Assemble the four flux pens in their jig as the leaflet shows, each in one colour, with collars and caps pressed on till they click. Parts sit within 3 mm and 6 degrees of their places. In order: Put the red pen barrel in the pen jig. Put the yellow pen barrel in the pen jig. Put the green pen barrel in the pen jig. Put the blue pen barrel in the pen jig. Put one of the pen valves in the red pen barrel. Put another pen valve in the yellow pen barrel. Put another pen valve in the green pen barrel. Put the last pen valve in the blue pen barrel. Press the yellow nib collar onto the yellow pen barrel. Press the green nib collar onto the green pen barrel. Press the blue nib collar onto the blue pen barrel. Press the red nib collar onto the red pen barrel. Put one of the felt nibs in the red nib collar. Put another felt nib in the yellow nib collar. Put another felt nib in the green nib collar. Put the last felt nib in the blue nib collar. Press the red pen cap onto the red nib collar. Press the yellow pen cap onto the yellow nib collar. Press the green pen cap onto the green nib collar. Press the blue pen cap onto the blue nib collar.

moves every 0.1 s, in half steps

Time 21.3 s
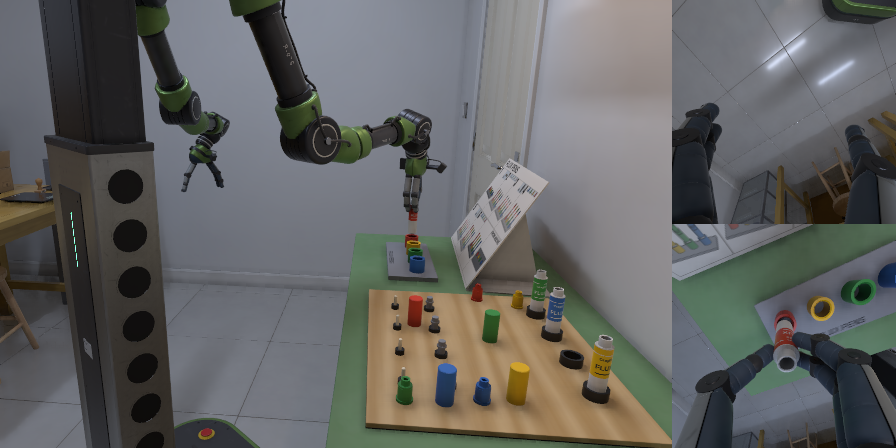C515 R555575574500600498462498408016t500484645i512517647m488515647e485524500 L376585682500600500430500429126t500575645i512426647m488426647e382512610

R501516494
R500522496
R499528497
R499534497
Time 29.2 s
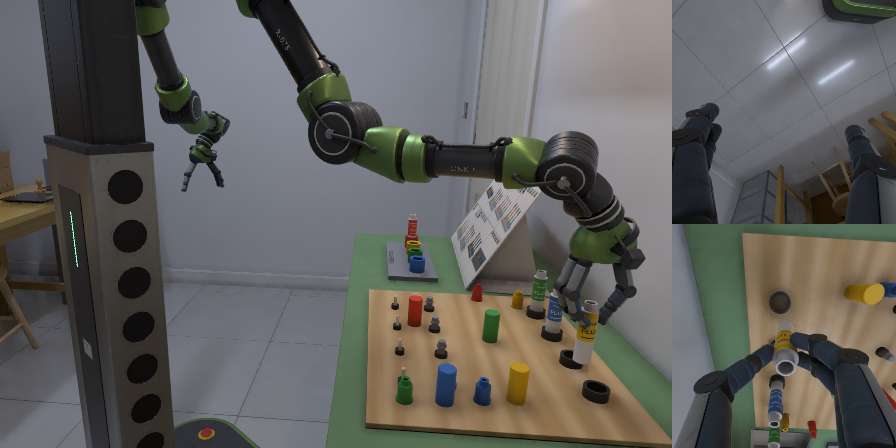C515 R595578411500600500400500491016t500483645i512515646m488517646e501517450 L376585682500600500430500429126t500575645i512426647m488426647e382512610

R459484638499472502500
R459488641501472503500
R459490641502472501500
R459492641502472501500
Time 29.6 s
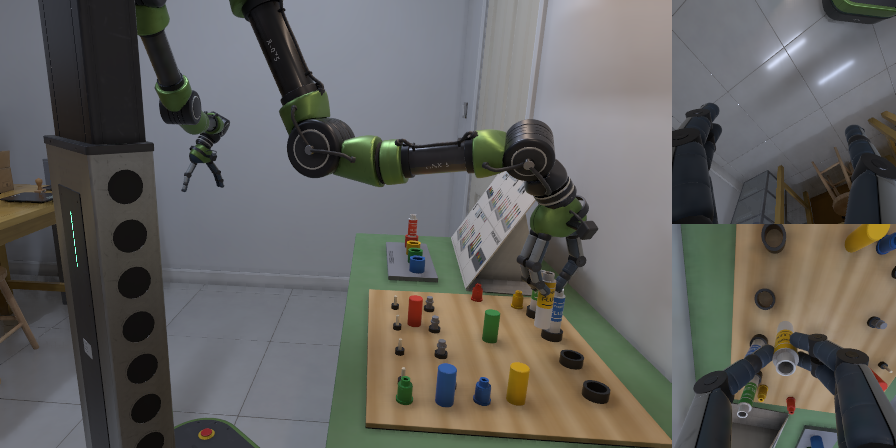C515 R589575434500600499403499476016t500483645i512515646m488517646e491524461 L376585682500600500430500429126t500575645i512426647m488426647e382512610

R459492641502472501500
R459492641502472501500
R460492639502472501500
R459492638502472501500
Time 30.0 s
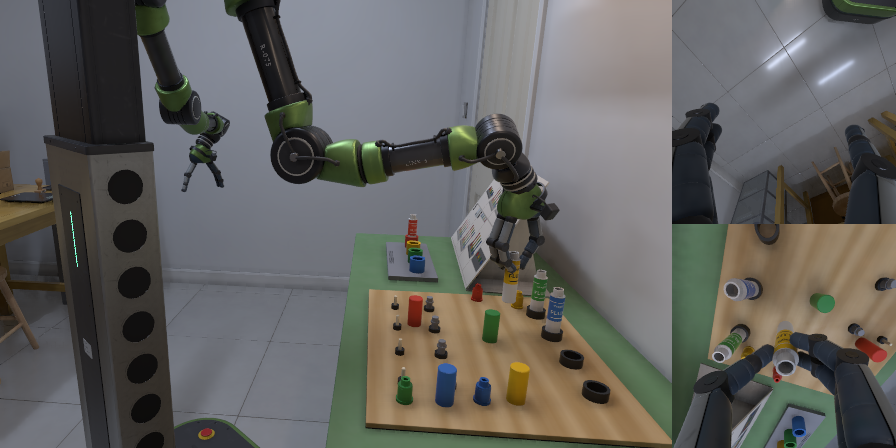C515 R582574457500600499408499461016t500483645i512515646m488517646e483528469 L376585682500600500430500429126t500575645i512426647m488426647e382512610

R459490638500472500500
R460490639500472500500
R460490639502472501500
R460492639502472501500
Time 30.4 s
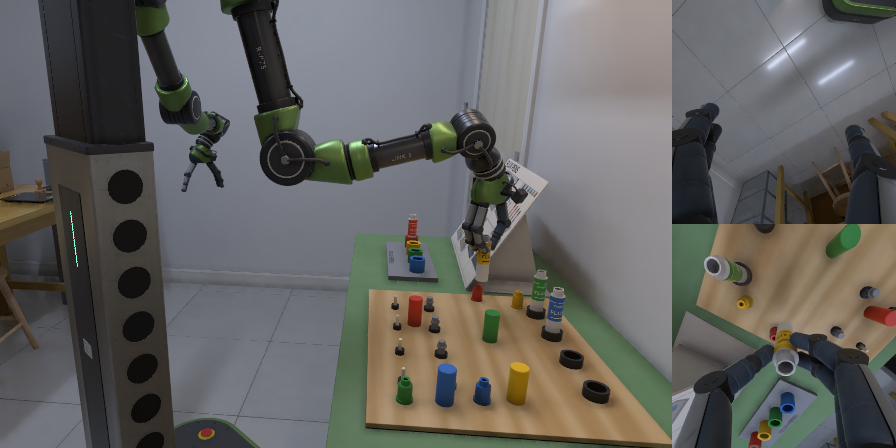C515 R576573480500600498415499447016t500483645i512515646m488517646e476530474 L376585682500600500430500429126t500575645i512426647m488426647e382512610

R460492639502472501500
R459492638502472501500
R459490638502472501500
R460490639502472501500
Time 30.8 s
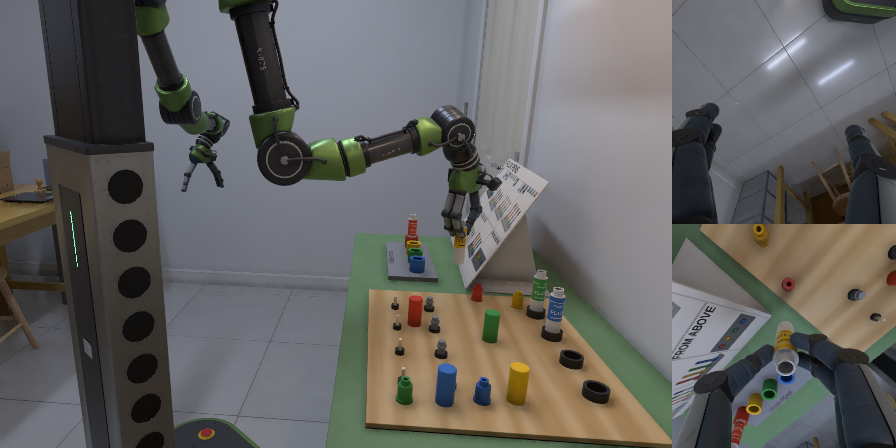C515 R570571503500600498425498434016t500483645i512515646m488517646e473530477 L376585682500600500430500429126t500575645i512426647m488426647e382512610

R460490639502472501500
R460492639502472501500
R460492639502472501500
R460494639502472501500
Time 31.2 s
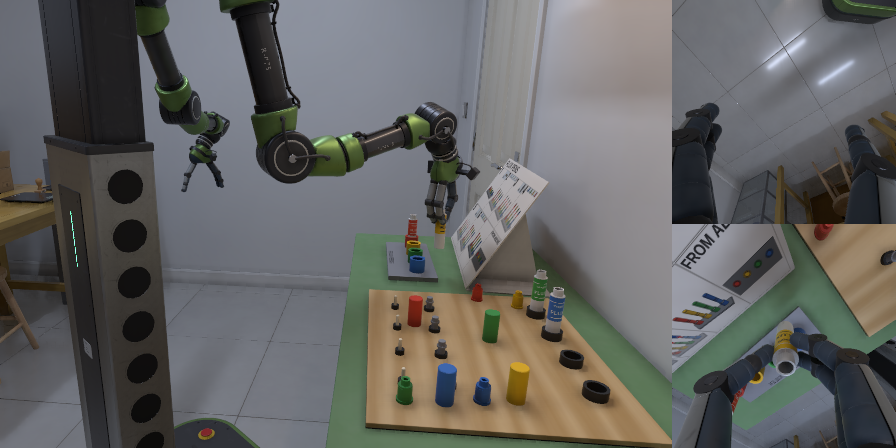C515 R563570526499600498436498423016t500483645i512515646m488517646e474530481 L376585682500600500430500429126t500575645i512426647m488426647e382512610

R460496639502472501500
R462504633502472501500
R465516623500474500500
R472526599500480500500
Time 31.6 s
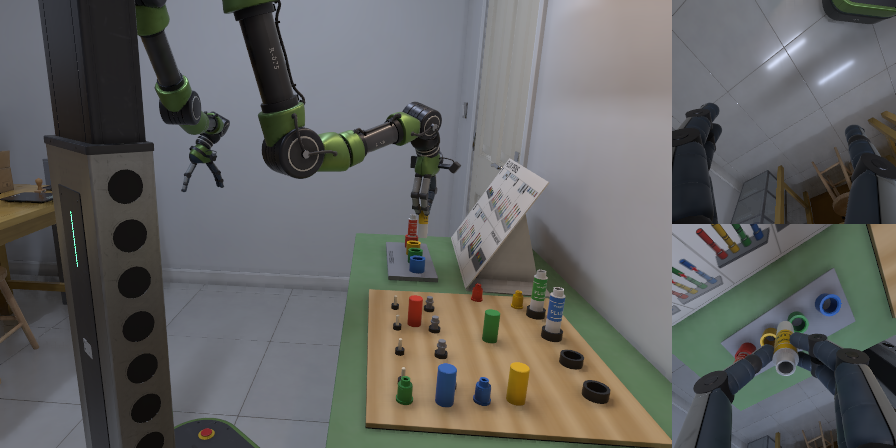C515 R557571548499600498449498414016t500483645i512515646m488517646e477529488 L376585682500600500430500429126t500575645i512426647m488426647e382512610

R481532565502486501500
R489528535
hold
hold
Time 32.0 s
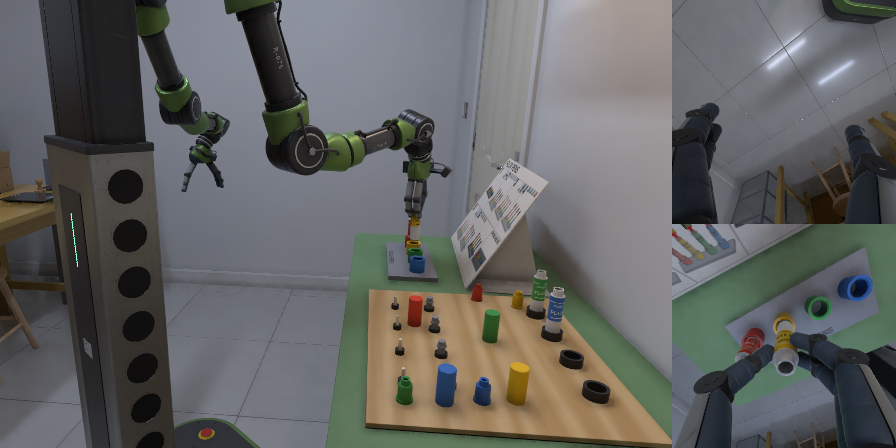C515 R555576557499600498454497411016t500483645i512515646m488517646e479528491 L376585682500600500429500429126t500575645i512426647m488426647e382512610

hold
hold
R500504496504500500500
R500508493507500500500
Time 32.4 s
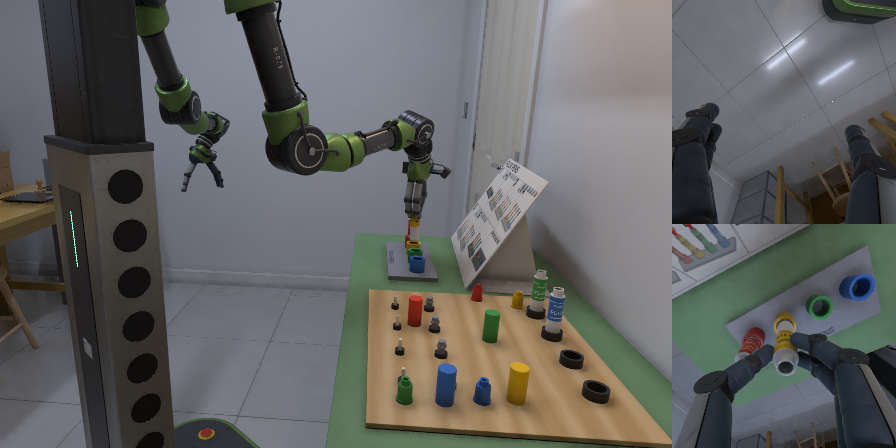C515 R555576558499600498454498411016t500483645i512515646m488517646e478528491 L376585682500600500430500429126t500575645i512426647m488426647e382512610

R500514493507500500500
R500520493
R500528496
R499534497
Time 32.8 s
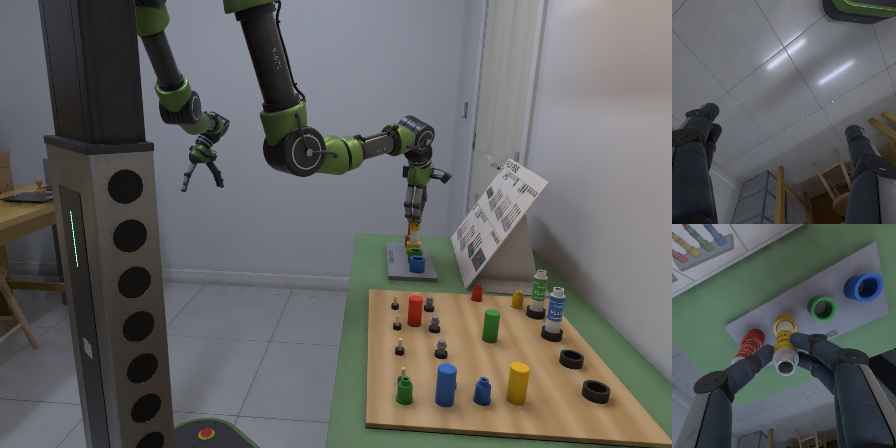C515 R555579557499600501454501411016t500483645i512515647m488517646e477528489 L376585682500600500430500429126t500575645i512426647m488426647e382512610

R498536499
R499536497
R499526497
hold
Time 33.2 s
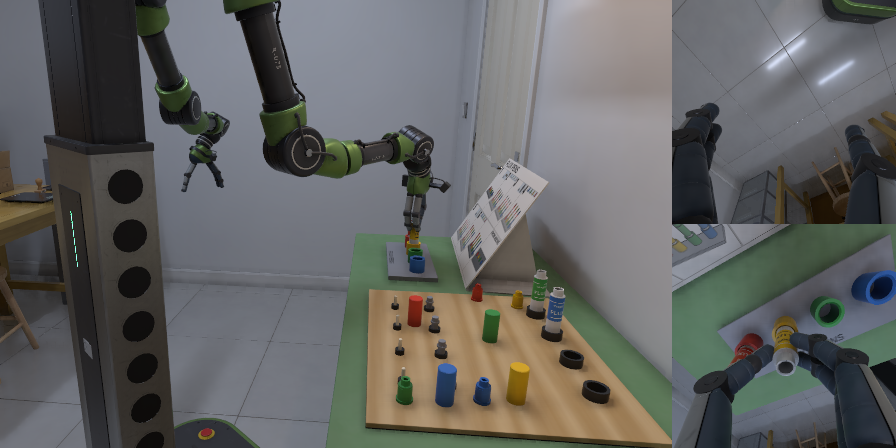C515 R555585557499600501454501411016t500483645i512515646m488517646e477528489 L376585682500600500430500429126t500575645i512426647m488426647e382512610

hold
hold
hold
R499502497t500507498i500494498m500494498
R499504497t500502499i500498499m500498499
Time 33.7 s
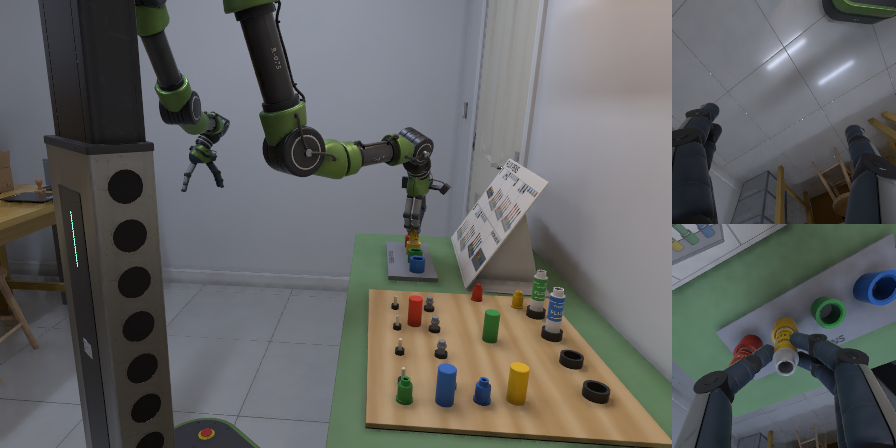C515 R555586557499600502454501411016t500483645i512515647m488517646e477528489 L376585682500600500430500429126t500575645i512426647m488426647e382512610

Rt500499500i500501500m500501500
R501502498t500498500i500502500m500502500
Rt500497500i500503500m500503500
R501498498t500496500i500504500m500504500
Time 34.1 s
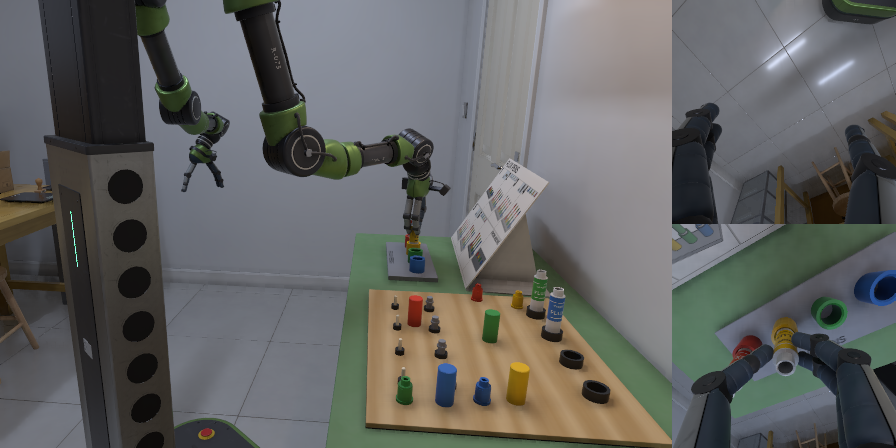C515 R555586557499600502454501411021t500480645i512517647m488519647e477528489 L376585682500600500430500429126t500575645i512426647m488426647e382512610

R499490497t500490500i500512500m500510500
R500478496t500492500m500508500
R501450487i500508500
R504426473
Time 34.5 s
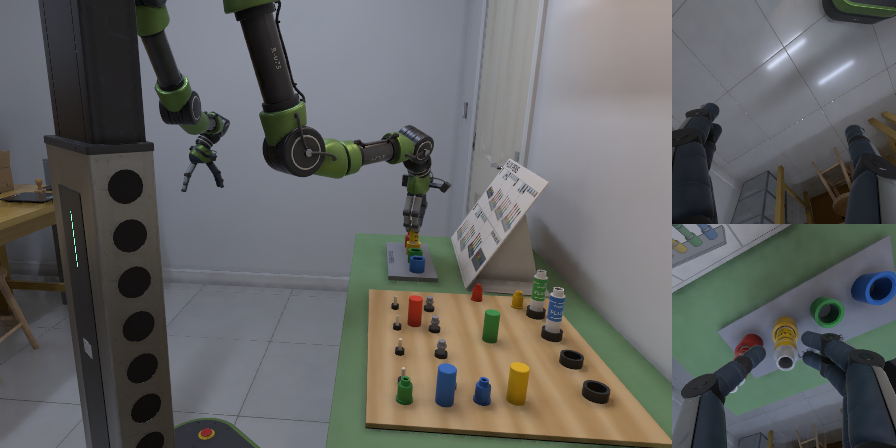C515 R555583557499600502454501411039t500472645i512527647m488527647e477528489 L376585682500600500430500429126t500575645i512426647m488426647e382512610

R512418440
R518426406
R524446380
R529462367
